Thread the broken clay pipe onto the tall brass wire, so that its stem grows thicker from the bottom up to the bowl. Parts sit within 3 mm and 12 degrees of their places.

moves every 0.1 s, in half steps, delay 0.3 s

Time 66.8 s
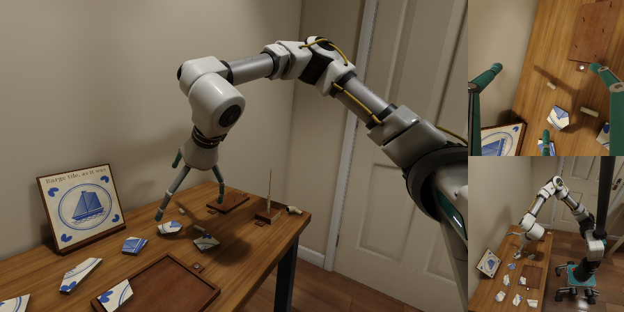C514 R469558381466581548546559434175t500404699i583548700m417548699e555470404

R514494480501428453500t500512500i490494500m510494500
R518494477500424451500t500512500i491495500m510494500
R519496476498420452500t500512500i491495500m510494500
R518496477497418454500t500512500i490494500m510494500e498532530
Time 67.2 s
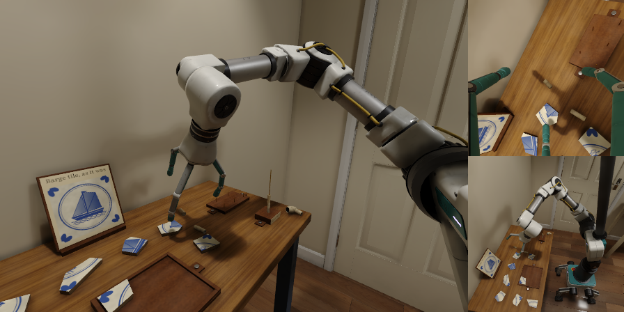C514 R470558380471586541571548449145t500421700i569540700m432540700e555472407

R516496480494418458500t500512500i490494500m510494500
R514496480493416462500t500512500i490494500m510494500
R514496480490416465500t500512500i490494500m510494500
R514496480488414466500t500512500i490494500m510494500
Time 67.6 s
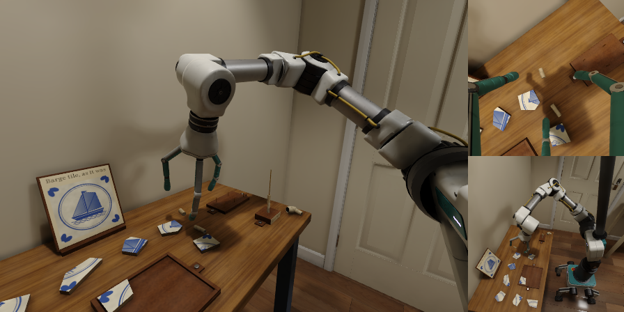C514 R474558376479593530596526487113t500438700i556532700m445531700e555476412

R514496480487414468500t500512493i490494500m510494498
R514498480486412471500t500512481i490494491m510494487
R515498482483414476500t500512471i489494481m510494478e493542523
R513498483482420479500t500511478i490494471m510494473
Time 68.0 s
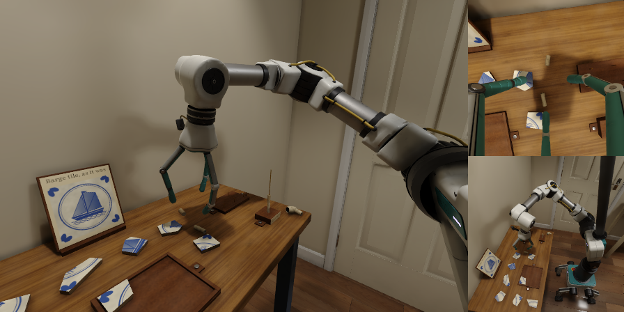C514 R477558372488598517595506532082t500455699i543525700m459524699e554482416

R512498485484434484500t500511489i491495478m509495482
R508498487488450489500t500510498i492495489m508495492
R506498492492470494500t500506499i492495497m506497498
Rt500504500i495497500m505498500
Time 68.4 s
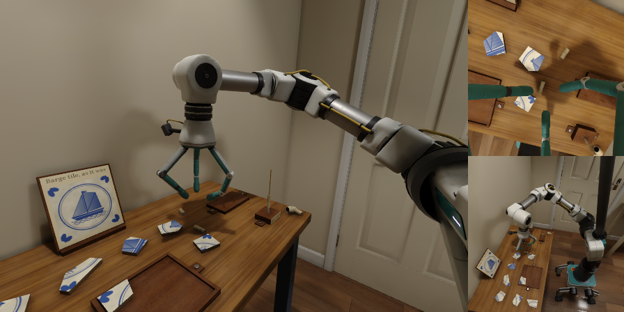C514 R479558369497600505570499571045t500472669i526515673m475514672e553488419

Rt500501500i499500500m501500500
R501498497500498500500t500503499i498499499m503498499
Rt500501500i498499500m502499500
Rt500502499i497499499m502498499
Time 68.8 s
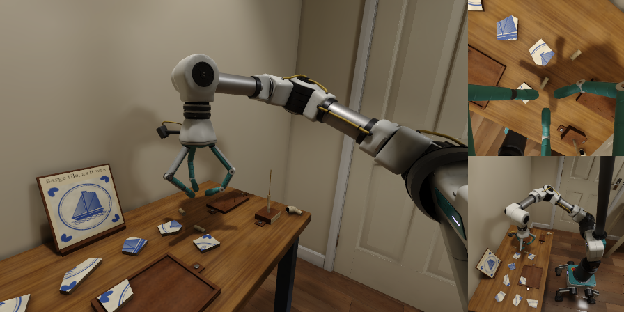C514 R480558367500600500557501582027t500481667i518510667m482510668e552492421

R501508497t500499501i499500501m500500501
R501528497
R501552497502500499500
R501574497
